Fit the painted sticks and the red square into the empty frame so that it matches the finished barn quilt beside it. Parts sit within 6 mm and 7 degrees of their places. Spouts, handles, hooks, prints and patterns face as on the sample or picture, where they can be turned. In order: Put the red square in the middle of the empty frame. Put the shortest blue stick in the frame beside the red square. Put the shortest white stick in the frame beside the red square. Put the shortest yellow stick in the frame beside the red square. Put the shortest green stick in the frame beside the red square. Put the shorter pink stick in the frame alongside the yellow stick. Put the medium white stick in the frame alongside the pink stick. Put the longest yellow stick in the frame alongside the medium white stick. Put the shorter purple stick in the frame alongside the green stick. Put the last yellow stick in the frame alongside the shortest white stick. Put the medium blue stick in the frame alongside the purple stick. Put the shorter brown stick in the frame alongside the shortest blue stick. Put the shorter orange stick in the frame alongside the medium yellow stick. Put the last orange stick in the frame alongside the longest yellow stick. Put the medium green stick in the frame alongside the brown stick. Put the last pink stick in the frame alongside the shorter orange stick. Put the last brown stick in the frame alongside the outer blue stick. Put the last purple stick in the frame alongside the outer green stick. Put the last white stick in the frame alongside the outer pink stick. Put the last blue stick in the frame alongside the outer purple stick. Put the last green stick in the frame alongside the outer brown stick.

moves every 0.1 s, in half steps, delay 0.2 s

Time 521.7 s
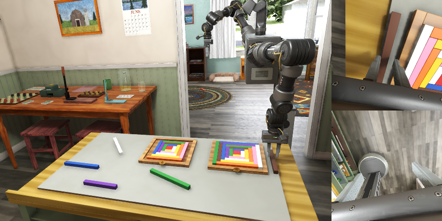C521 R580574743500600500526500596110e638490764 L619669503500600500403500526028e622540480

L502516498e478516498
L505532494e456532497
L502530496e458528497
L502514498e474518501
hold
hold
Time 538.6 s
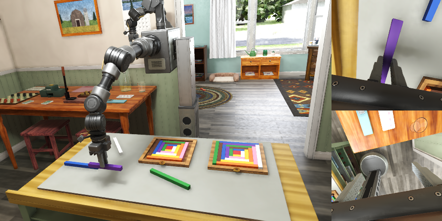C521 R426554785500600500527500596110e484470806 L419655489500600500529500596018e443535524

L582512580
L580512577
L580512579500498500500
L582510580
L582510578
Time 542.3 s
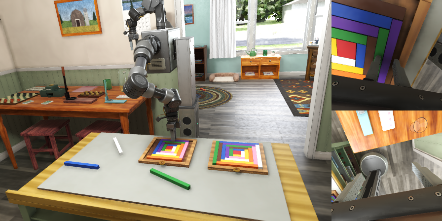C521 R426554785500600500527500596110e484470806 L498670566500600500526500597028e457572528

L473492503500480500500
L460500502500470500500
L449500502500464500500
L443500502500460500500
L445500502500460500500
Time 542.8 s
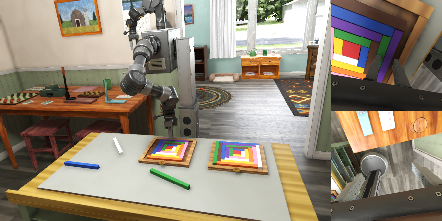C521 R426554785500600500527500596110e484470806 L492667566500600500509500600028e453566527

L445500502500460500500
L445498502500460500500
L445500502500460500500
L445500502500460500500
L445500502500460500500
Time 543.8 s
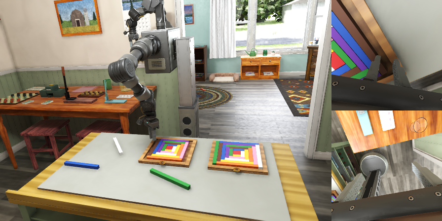C521 R426554785500600500527500596110e484470806 L464667567500600500442500582028e443551525

L445498502500460500500
L445500502500460500500
L445508502500460500500
L443514502500458500500
L445510504500460500500
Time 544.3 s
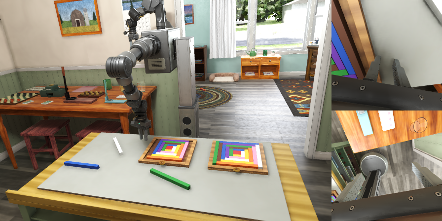C521 R426554785500600500527500596110e484470806 L450667568500600500418500557028e441548525

L445504502500460500500
L447500502500460500500
L445500502500460500500
L445500504500460500500
L445500502500460500500
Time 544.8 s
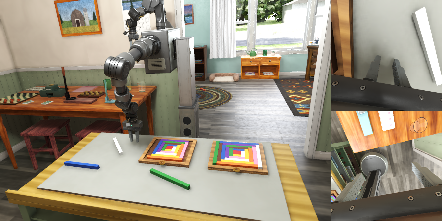C521 R426554785500600500527500596110e484470806 L436669568500600500403500524028e438550526

L445500502498460500500
L447500502500460500500
L445500502500460500500
L445500502500460500500
L451500503500464500500
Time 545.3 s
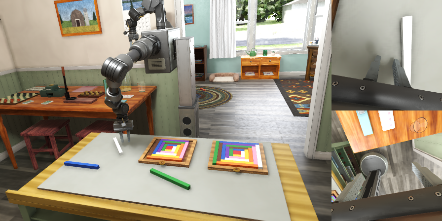C521 R426554785500600500527500596110e484470806 L422669569500600500401500489028e434552528

L462498502500470500500
L472498501500478500500
L480500502500486500500
hold
hold
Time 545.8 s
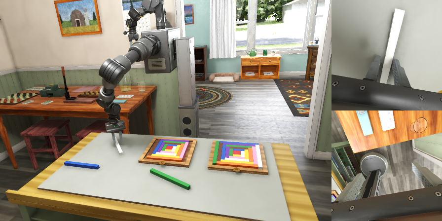C521 R426554785500600500527500596110e484470806 L412669569500600500407500463028e431554530

hold
L500516500498500500500e489508507
L500532502
L498528502
L500514500
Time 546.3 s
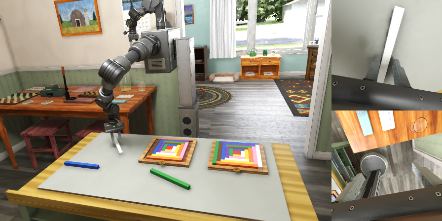C521 R426554785500600500527500596110e484469806 L411671569500600500408500462028e429556531

hold
L502500500
L502500500500500500483
hold
hold
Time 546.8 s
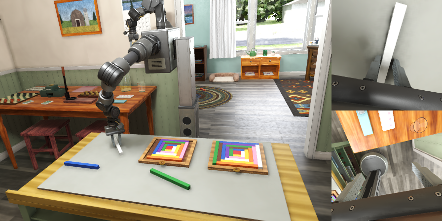C521 R426554785500600500527500596110e484470806 L411674569500600499408500462028e429557532

hold
hold
hold
L500496500
L500478500500500500490
L502462500
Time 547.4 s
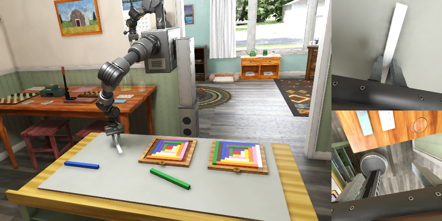C521 R426554785500600500527500596110e484470806 L411674569500600499408500462018e429557532

L510462497500502500500
L525472493500504500500
L550484485500508500500
L573494478500512500500
L594496470502518500500
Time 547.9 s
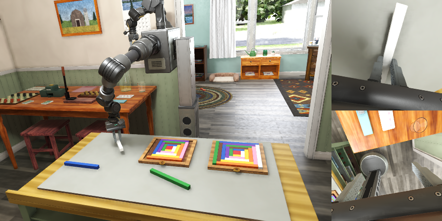C521 R426554785500600500527500596110e484470806 L416666568500600499406500465018e433551528

L606492466502520500500
L617490463500520500500
L617490465500520500500
L617494465500522500500
L615496465500522500500
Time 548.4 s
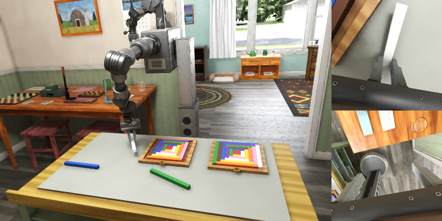C521 R426554785500600500527500596110e484470806 L443665560500600499402500481018e442541524

L615500465502520500500
L615500465502520500500
L615500465500520502500
L613498464500522502500
L615500463500522500500
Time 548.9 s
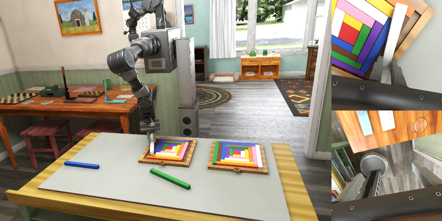C521 R426554785500600500527500596110e484470806 L472664551500600500400500499018e446543523

L613500464500520500500
L615500465498520500500
L612500466498520502500
L600500469500518502500e562548503
L587500474500516500500
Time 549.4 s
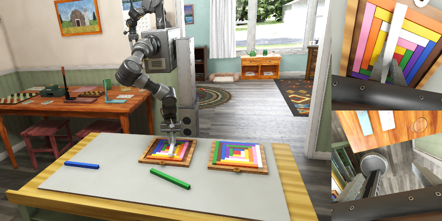C521 R426554785500600500527500596110e484470806 L502664542500600500402500518018e454559524

L563504479498510500500
L539510490500506500500
L517508494
L506504499500502500500
hold
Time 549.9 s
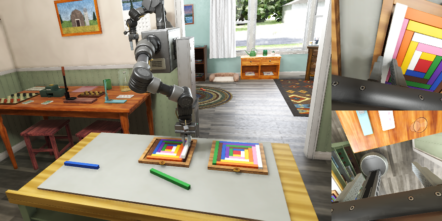C521 R426554785500600500527500596110e484470806 L516666537500600500403500526018e465566525

hold
hold
L502500496
L505502492
L505510494
L500516498498500500500
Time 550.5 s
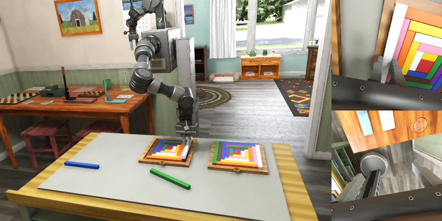C521 R426554785500600500527500596110e484470806 L517666537500600500404500527018e465566525

L496516502
L492508503
L494504501
L496504500
L498508500
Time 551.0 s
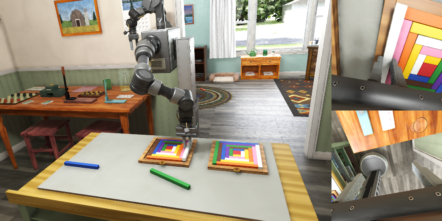C521 R426554785500600500527500596110e484470806 L516669536500600499404500527018e465568526

L500510502
L500510500
L498504496
L498500496
hold
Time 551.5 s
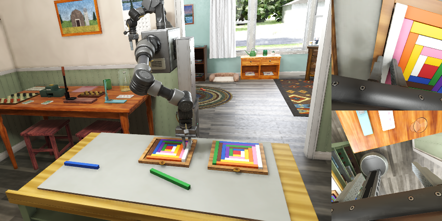C521 R426554785500600500527500596110e484470806 L516671536500600499404500527018e465569526

hold
L500500500500500500510
hold
hold
hold
L498492500500498500500
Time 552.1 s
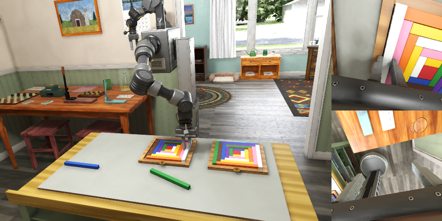C521 R426554785500600500527500596110e484470806 L516671536500600499404500527028e465568526

L494478499
L478474498500494500500
L456484497500486500500
L428496494500478500500
L406500492500472500500
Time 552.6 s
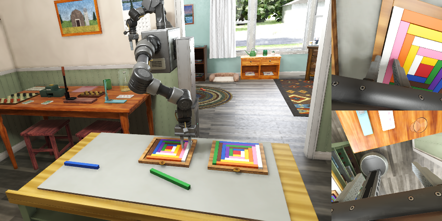C521 R426554785500600500527500596110e484470806 L513667536500600499403500523028e462564525

L391500488502468500500
L387500487502464500500
L387500487500464500500
L388500490500466500500
L388500490500466500500
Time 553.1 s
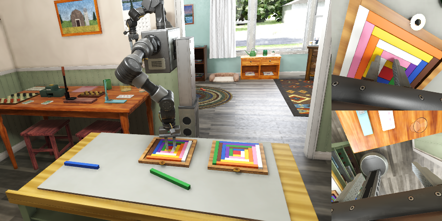C521 R426554785500600500527500596110e484470806 L488667533500600499400500497028e449548523

L388500490500466500500
L390500490500466500500
L389498488500466500500
L389498488500466500500
L389500488500466500500
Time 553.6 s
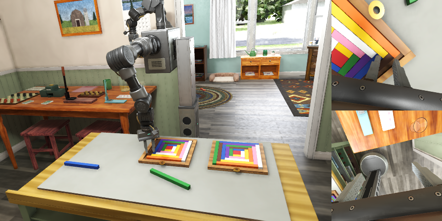C521 R426554785500600500527500596110e484470806 L460667530500600499406500467028e444536523

L390504490500466500500
L389512488500464500500
L388514490500464500500
L389508488500466500500
L388502490500466500500
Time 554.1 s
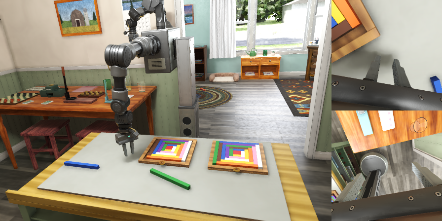C521 R426554785500600500527500596110e484470806 L431668527500600499420500440028e442537524

L390498490500466500500
L388500490500466500500
L386500489500466500500
L388500490500466500500
L389500488500466500500e448556534
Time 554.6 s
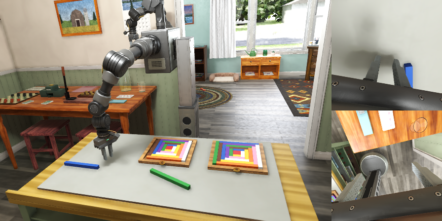C521 R426554785500600500527500596110e484470806 L403669524500600500442500419028e436549527

L397500488498468500500e439556541
L404498491498472502500
L432500494498478500500
L452498495498484500500
L474500497
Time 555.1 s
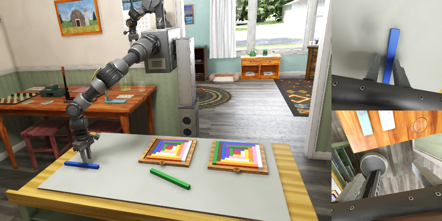C521 R426554785500600500527500596110e484469806 L377669521500600500466500406028e422562536

L490500497500496500500
hold
hold
L500500500
hold
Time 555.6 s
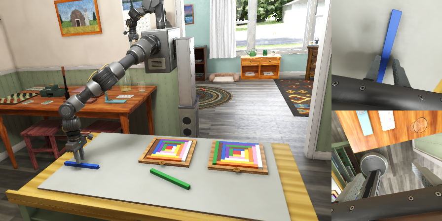C521 R426554785500600500527500596110e484469806 L372669521500600500472500404028e419564539

L500500504
L499502508
L499518506
L500532502
L502528500
L500514500
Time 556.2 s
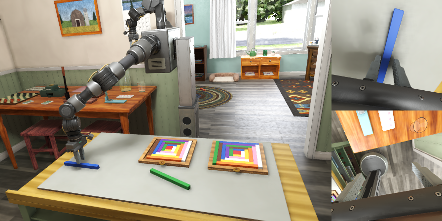C521 R426554785500600500527500596110e484469806 L372671522500600500472500404028e418567541

hold
hold
hold
L500500500500502502483
hold
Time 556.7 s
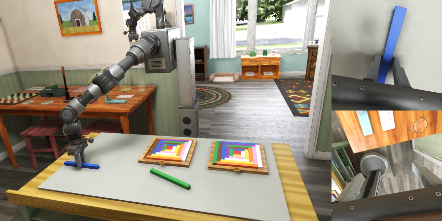C521 R426554785500600500527500596110e484469806 L372674522500600500472500404028e417568542

L500500500500500500500
hold
hold
hold
L502488500
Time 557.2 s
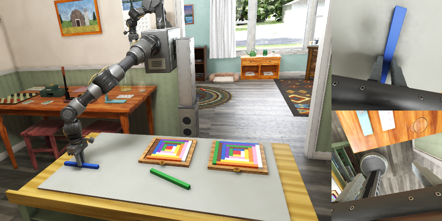C521 R426554785500600500527500596110e484469806 L372674522500600500472500404018e418568542

L502470500
L506458501
L515464506
L535478514
L554490520
L577498527
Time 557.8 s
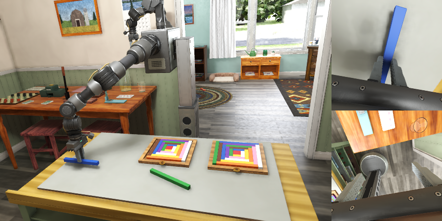C521 R426554785500600500527500596110e484469806 L374667523500600500472500404018e423561536

L595500535
L604500540
L608498542
L606496542
L608494542
